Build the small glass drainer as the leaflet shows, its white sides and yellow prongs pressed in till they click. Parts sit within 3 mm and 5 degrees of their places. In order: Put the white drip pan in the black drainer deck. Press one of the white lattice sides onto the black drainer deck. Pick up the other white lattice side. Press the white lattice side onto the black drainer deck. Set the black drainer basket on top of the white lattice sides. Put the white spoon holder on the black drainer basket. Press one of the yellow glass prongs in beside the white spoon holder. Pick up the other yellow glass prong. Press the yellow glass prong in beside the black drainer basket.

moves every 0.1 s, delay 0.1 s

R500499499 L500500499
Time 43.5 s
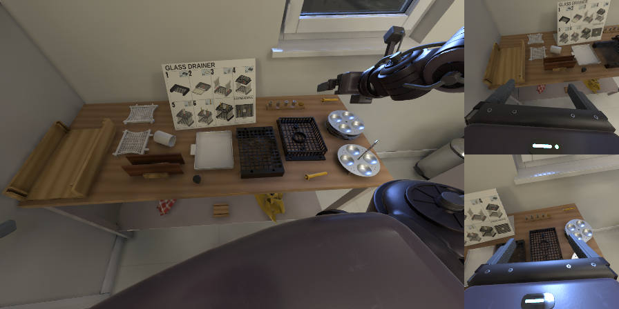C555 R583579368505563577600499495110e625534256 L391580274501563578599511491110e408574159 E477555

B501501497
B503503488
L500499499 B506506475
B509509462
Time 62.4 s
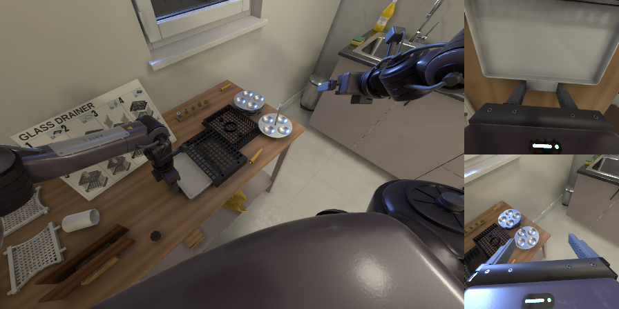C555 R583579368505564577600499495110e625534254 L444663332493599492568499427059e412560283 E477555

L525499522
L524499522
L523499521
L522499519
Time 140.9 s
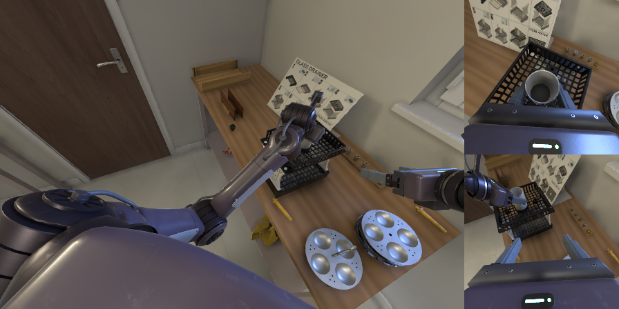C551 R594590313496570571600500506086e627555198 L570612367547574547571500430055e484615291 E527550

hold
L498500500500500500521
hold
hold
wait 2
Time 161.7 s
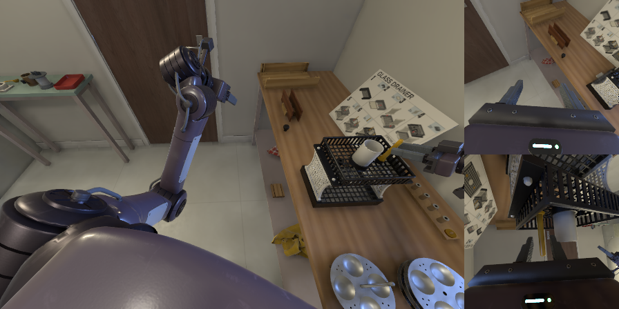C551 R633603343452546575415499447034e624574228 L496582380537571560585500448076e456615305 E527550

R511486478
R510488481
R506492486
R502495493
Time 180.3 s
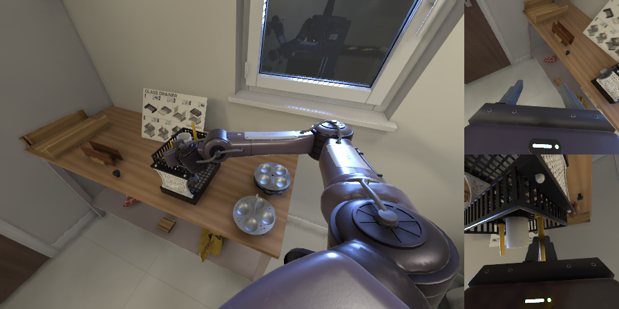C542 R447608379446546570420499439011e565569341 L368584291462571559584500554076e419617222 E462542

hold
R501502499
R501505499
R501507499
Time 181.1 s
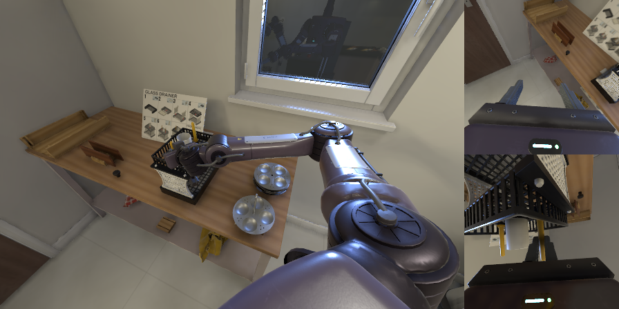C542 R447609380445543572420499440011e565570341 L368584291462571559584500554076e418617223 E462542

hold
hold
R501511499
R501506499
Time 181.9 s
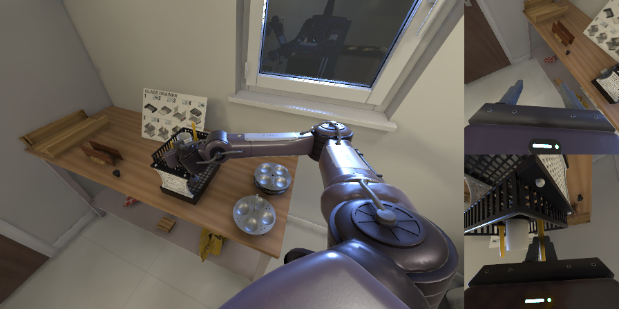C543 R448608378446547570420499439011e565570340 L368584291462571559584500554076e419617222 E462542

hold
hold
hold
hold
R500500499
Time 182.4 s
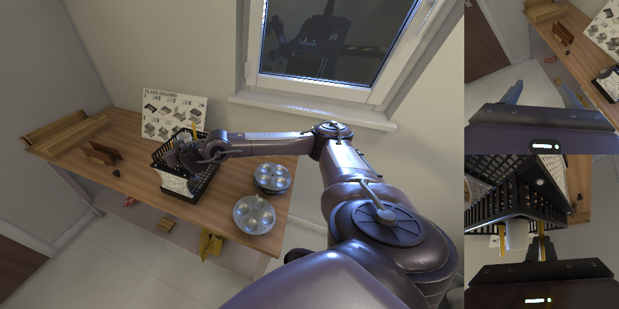C542 R448608378446547570420499439011e566570340 L368584291462571559584500554076e419617222 E462542

R500501499501500500523
hold
R501500499
hold
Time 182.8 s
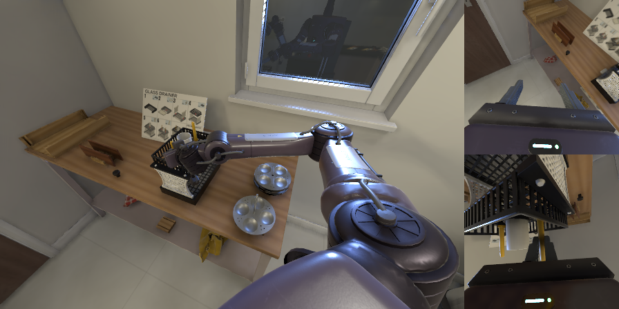C542 R447608379446546571420499439025e565570340 L368584291462571559584500554076e419617222 E462542

hold
hold
R501499498
R504496494
R508493489e504495500
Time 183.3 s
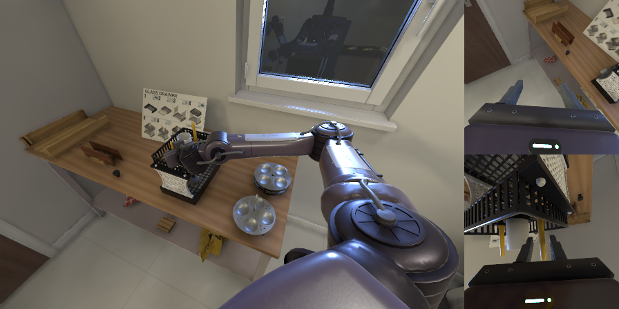C542 R448608378446546570420499439034e566570340 L368584291462571559584500554076e419617222 E462542

R513489483
R517486480
R521487482499499499500
R524488488497497498540
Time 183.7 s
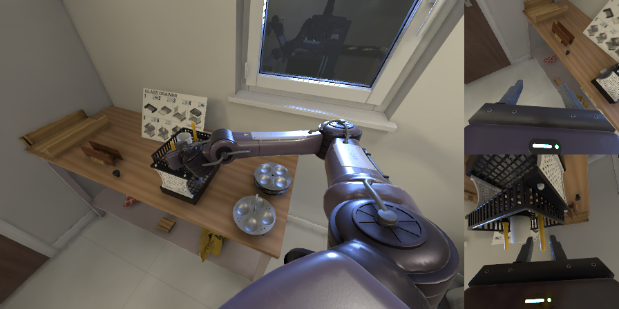C542 R454604371446546570421499439034e572567339 L368584291462571559584500554076e419617222 E462542

R530489494496495497540
R537490499495494495540
R542490500494493494540
R545489500493493494540
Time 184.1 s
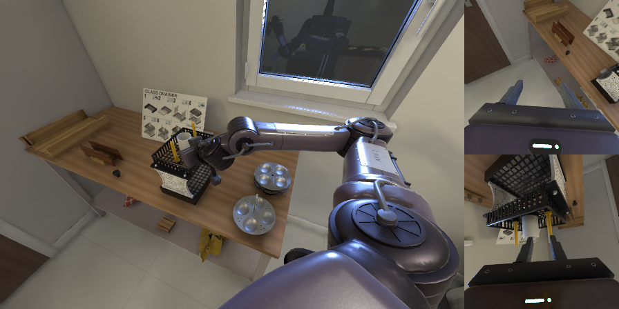C542 R468599369443554563426500433042e587561331 L368584291462571559584500554076e419617222 E462542

R546489500493493494540
R545489500494492493540
R542490500495492493532
R538491500495493494500
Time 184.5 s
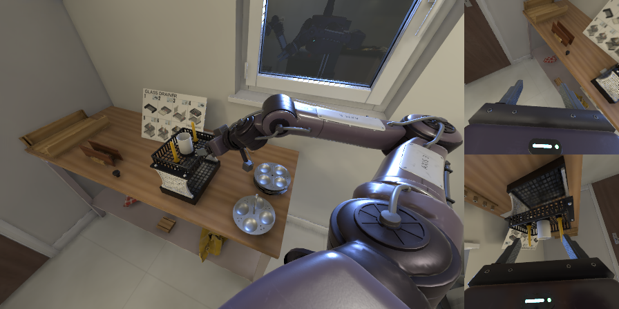C542 R488595370443565550434500425100e602553318 L368584291462571559584500554076e418617222 E462542

R528493500496495496500
R518496499498497497500
R509497499499499498500
hold
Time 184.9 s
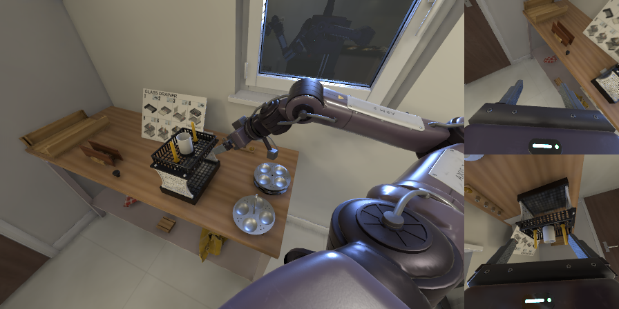C542 R499592370444570543439500421110e607551311 L368584291462571559584500554076e418617222 E462542

hold
hold
hold
hold
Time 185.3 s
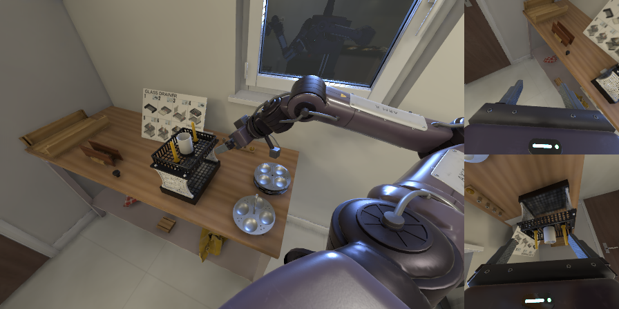C542 R499592370444571543439500421110e607551311 L368584291462571559584500554076e418617222 E462542

hold
hold
hold
hold
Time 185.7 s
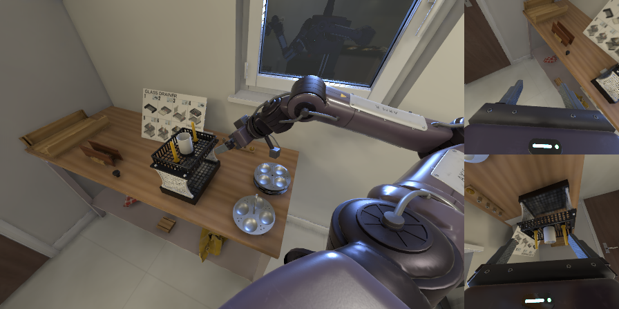C542 R499592370444571543439500421110e607551312 L368584291462571559584500554076e418617222 E462542

hold
hold
hold
hold
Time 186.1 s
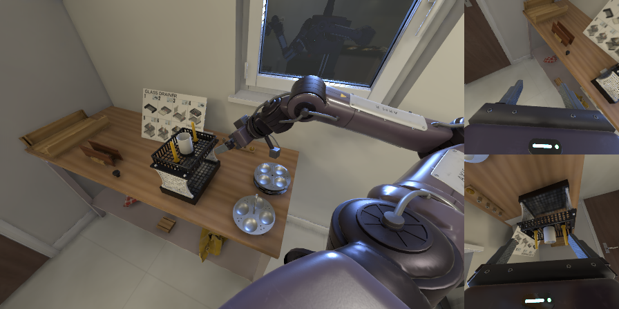C542 R499592370444571543439500421110e607551311 L368584291462571559584500554076e418617222 E462542

done
